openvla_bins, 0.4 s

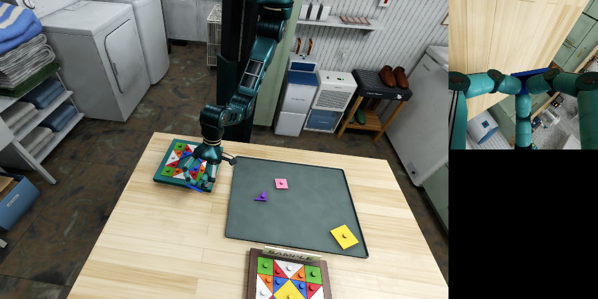R -92 124 739, -34 94 -3, -25 -12 -96, 8, tips 0 -12 136, 11 6 136, -12 7 136. Base. Camera 732, 4 -69 -73

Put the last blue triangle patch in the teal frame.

120 123 136 147 75 115 0 128 128 128 128 128 128 128 128 128 128 128 128
